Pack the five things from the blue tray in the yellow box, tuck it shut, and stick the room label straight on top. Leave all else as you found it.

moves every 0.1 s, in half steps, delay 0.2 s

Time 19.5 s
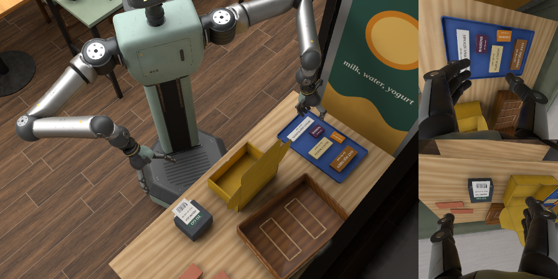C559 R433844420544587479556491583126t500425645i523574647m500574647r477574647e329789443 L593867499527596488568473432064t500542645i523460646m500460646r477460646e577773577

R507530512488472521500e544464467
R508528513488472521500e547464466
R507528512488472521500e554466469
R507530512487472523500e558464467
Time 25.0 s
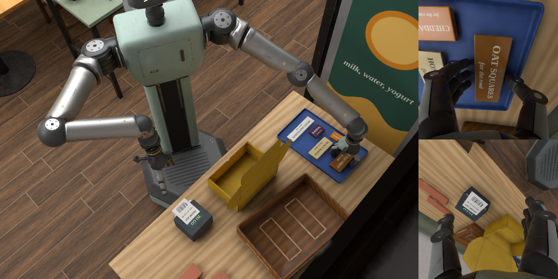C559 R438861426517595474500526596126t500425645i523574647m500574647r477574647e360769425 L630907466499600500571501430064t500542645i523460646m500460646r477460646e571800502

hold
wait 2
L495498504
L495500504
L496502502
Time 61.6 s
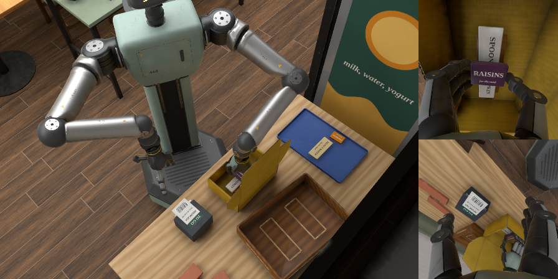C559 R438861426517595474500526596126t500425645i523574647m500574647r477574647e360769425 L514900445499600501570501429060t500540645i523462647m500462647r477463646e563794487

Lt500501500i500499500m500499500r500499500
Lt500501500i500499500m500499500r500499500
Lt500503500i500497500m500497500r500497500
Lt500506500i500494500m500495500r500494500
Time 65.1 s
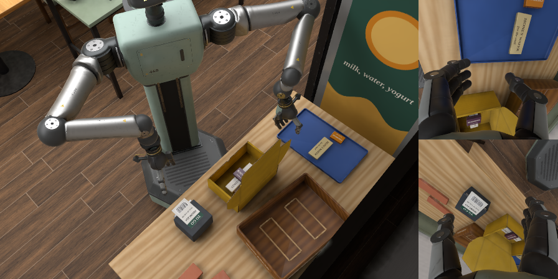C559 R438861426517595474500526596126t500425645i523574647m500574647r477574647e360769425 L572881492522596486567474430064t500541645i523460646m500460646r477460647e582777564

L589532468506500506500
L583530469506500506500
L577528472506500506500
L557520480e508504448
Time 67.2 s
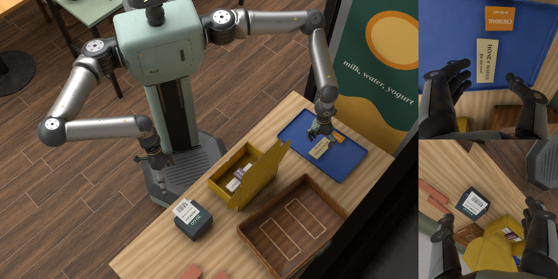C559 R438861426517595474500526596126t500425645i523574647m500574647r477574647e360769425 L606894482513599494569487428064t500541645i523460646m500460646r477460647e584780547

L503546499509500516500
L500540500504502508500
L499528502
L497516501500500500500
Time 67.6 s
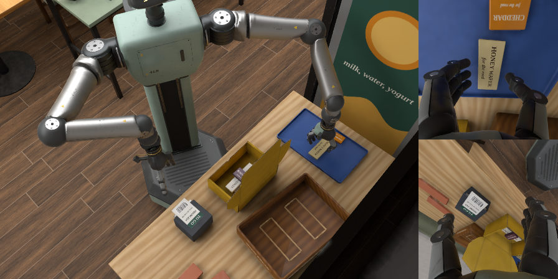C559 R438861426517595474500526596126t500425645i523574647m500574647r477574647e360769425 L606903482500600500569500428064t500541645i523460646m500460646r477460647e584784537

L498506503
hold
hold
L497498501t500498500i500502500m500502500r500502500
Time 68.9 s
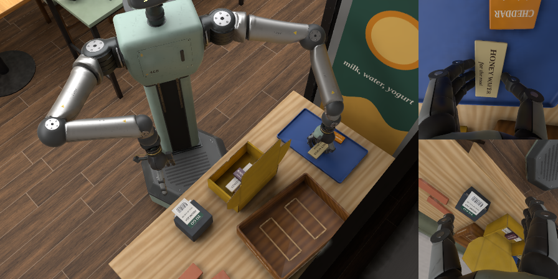C559 R438861426517595474500526596126t500425645i523574647m500574647r477574647e360769425 L606907482499600501569501428047t500533645i523468646m500468646r477468646e584786534

L497450501493500488500
L496450502492500487500
L496460502495500489500
L497478501497500493500
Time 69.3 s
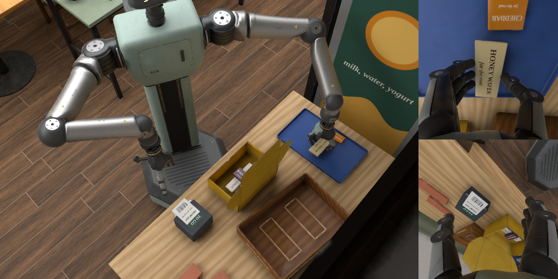C559 R438861426517595474500526596126t500425645i523574647m500574647r477574647e360769425 L606899482505600497569495428046t500532645i523469647m500469647r477468647e584783539

L498492499
hold
hold
L483490508498500499500
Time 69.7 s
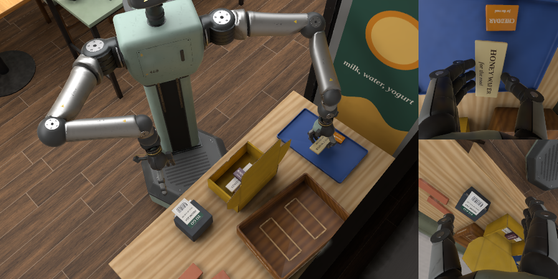C559 R438861426517595474500526596126t500425645i523574647m500574647r477574647e360769425 L606896482509599496569491428046t500533645i523469647m500469647r477469647e584781544

L463482516498500496500
L437470523494500494500
L418462529492500490500
L407456534492500490500
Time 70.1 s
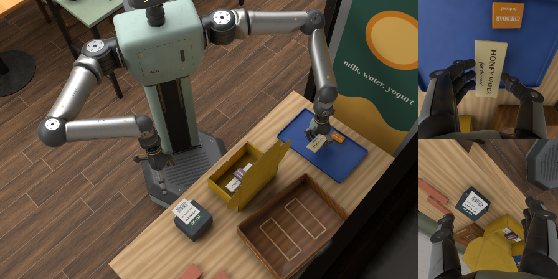C559 R438861426517595474500526596126t500425645i523574647m500574647r477574647e360769425 L601894484511599494568488428046t500533645i523469647m500469647r477469647e584780548

L403456534492498490500
L404458530492498490500
L406462522493500493500
L408468508495500497500
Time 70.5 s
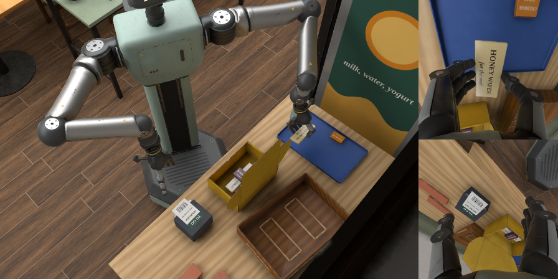C559 R438861426517595474500526596126t500425645i523574647m500574647r477574647e360769425 L581884490519598488568478430046t500533645i523469647m500469647r477469647e582778561

L412476492497500498500
L415484470498500503500
L415490451500500507500e518506394
L418494439502500508500
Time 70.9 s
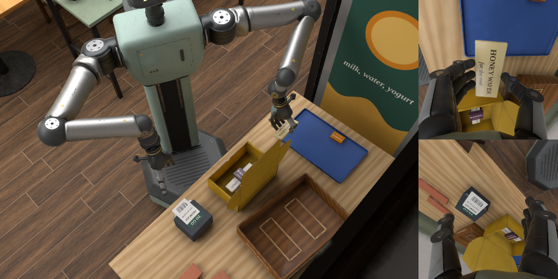C559 R438861426517595474500526596126t500425645i523574647m500574647r477574647e360769425 L562878490522596484567474431046t500533645i523469647m500469647r477469647e582778560

L418496431501502510500
L417500433502502511500
L417498433502500511500
L419496434502500511500e477500391
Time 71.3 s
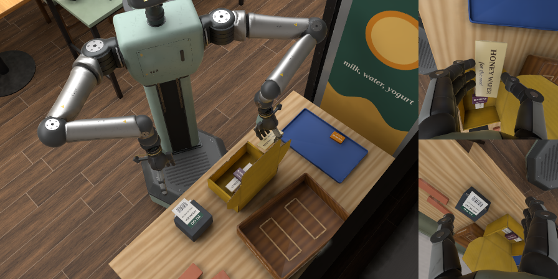C559 R438862426517595474500526596126t500425645i523574647m500574647r477574647e360769425 L544878476515598484568479430046t500533645i523469647m500469647r477469647e584780536

L419498430501500513500e468498397
L427510430505500511500
L431524430511500509500
L440540431518500509500
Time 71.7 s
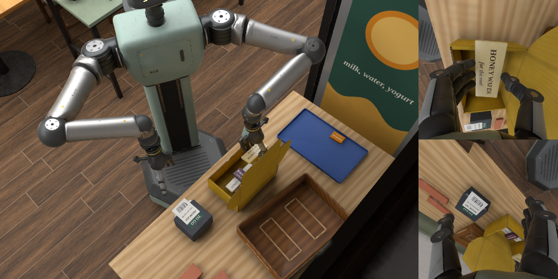C559 R438861426517595474500526596126t500425645i523574647m500574647r477574647e360769425 L527878461506599486570486430046t500533645i523469647m500469647r477469647e579780511

L452554439521500509500
L469562460513500506500
L485562483505500503500
L497542498
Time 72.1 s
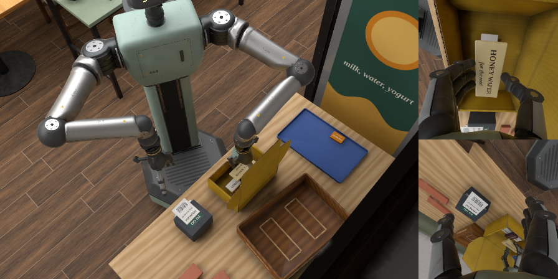C559 R438862426517595474500526596126t500425645i523574647m500574647r477574647e360769425 L514888446500600500570500429046t500533645i523469647m500469647r477469647e568786491

L501520503t500496499i500503499m500503499r500503499
L501506503t500499500i500501500m500501500r500501500
Lt500501500i500499500m500499500r500499500
hold
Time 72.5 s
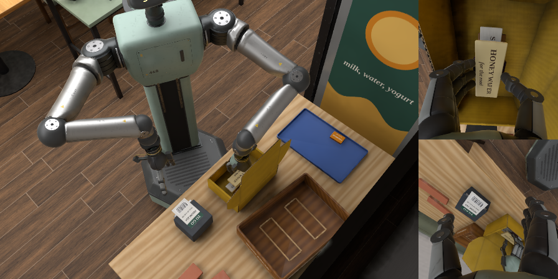C559 R438861426517595474500526596126t500425645i523574647m500574647r477574647e360769425 L514897446499600501570501429046t500533645i523469646m500469647r477469647e564791487

Lt500501500i500499500m500499500r500499500
Li500498500m500498500r500498500
Lt500503500i500496500m500496500r500496500
Lt500505500i500495500m500495500r500495500
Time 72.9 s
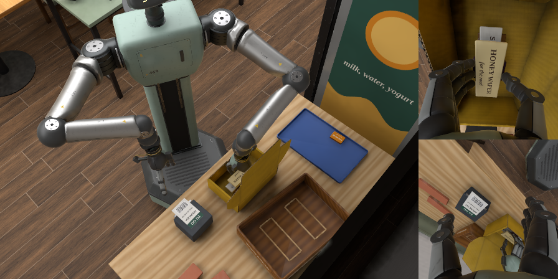C559 R438861426517595474500526596126t500425645i523574647m500574647r477574647e360769425 L513897445499600501570501429049t500534645i523468647m500468647r477467647e564792487

hold
hold
hold
hold
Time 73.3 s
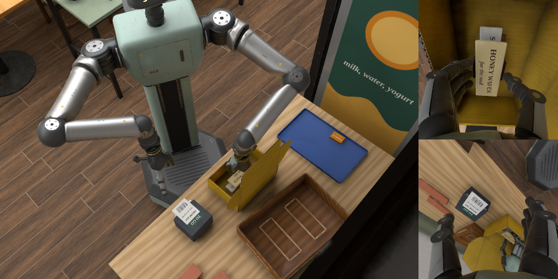C559 R438861426517595474500526596126t500425645i523574647m500574647r477574647e360769425 L513897445499600501570501429057t500538645i523463647m500463647r477463647e564792487

hold
hold
L501498503
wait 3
L502468504498500499500
L507438512497500498500t500502500i500498500m500498500r500498500
L522426536489500495500t500505500i500495500m500495500r500495500e535456538
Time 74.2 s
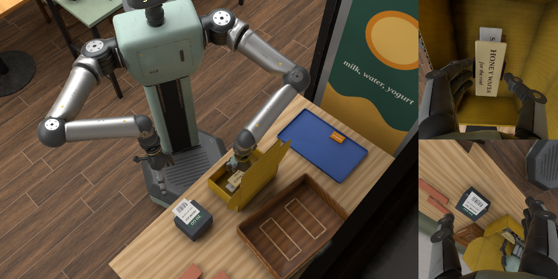C559 R438861426517595474500526596126t500425645i523574647m500574647r477574647e360769425 L514897445499600501570501429058t500539645i523463647m500463647r477463647e564791488

L538430559483500493500t500508500i500492500m500492500r500493500
L553444571481500492500r500494500
L566464575487500491500i500496500m500496500
L576482574492498490500t500502500
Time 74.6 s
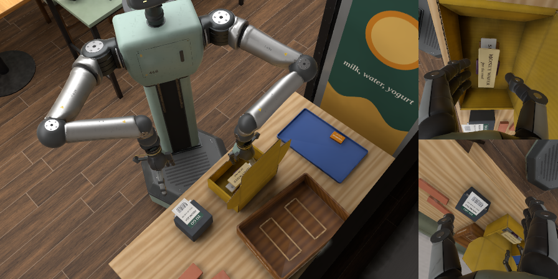C559 R438862426517595474500526596126t500425645i523574647m500574647r477574647e360769425 L518882452503600493570493429066t500542645i523459647m500459647r477459647e572783497

L579494572498498489500
L579500572499498487500
L578500574498496489500
L579500576498496489500
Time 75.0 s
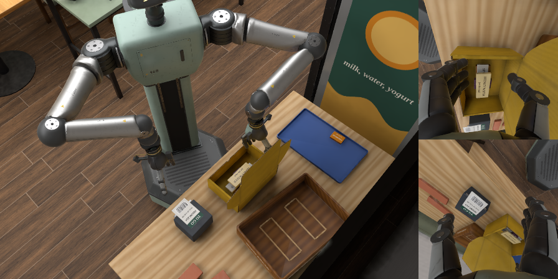C559 R438861426517595474500526596126t500425645i523574647m500574647r477574647e360769425 L535877468510598486570483431073t500546645i523455647m500455647r477456647e582781520

L580500575499498487500
L583500567499498490500
L584504561500498493500
L590510548502496494500
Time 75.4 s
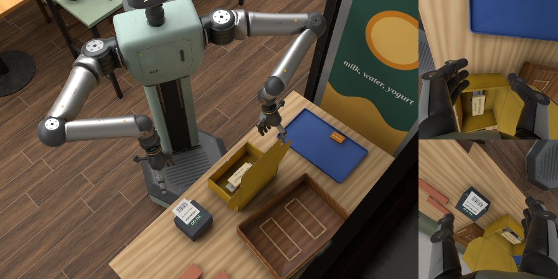C559 R438861426517595474500526596126t500425645i523574647m500574647r477574647e360769425 L553878484519597484570476433073t500546645i523455647m500455647r477456647e584780546

L594514532
L599518518503498499500
L604522507505498503500e494502516
L605524500504498505500e501506496
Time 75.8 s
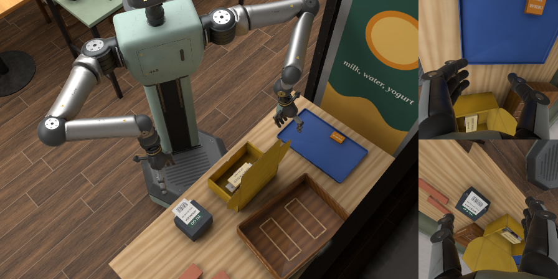C559 R438861426517595474500526596126t500425645i523574647m500574647r477574647e360769425 L573880495523596486570474434073t500546645i523455647m500455647r477456647e581777567

L606526496504498505500e506504477
L605526498507498504500e510506463
L603524497505498503500
L600524497505498503500
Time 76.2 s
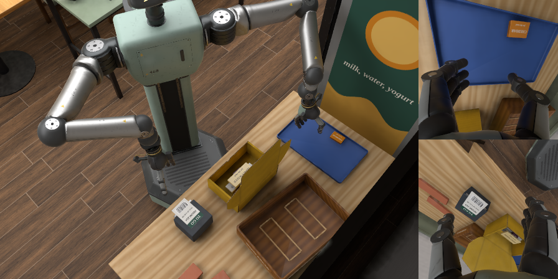C559 R438861426517595474500526596126t500425645i523574647m500574647r477574647e360769425 L596886495519598490572479434073t500546645i523455647m500455647r477456647e581778567

L592522499505498503500
L568516499503498502500
L543508500
L519502501
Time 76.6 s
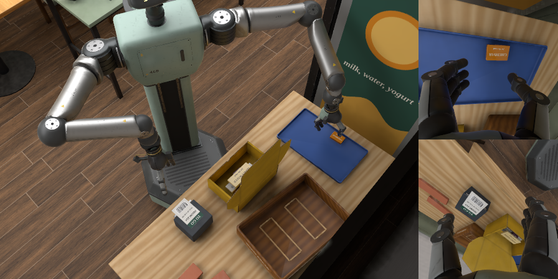C559 R438861426517595474500526596126t500425645i523574647m500574647r477574647e360769425 L619892495516599494573484434073t500546645i523455647m500455647r477456647e583779556

hold
hold
hold
hold
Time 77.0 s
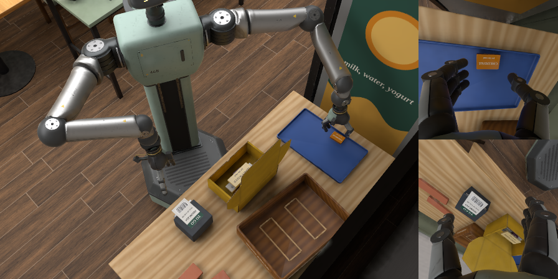C559 R438861426517595474500526596126t500425645i523574647m500574647r477574647e360769425 L625894494515599495574485434073t500546645i523455647m500455647r477456647e584780553

hold
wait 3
L500508500503500507500
L504520498506500513500
L507534497508502520500
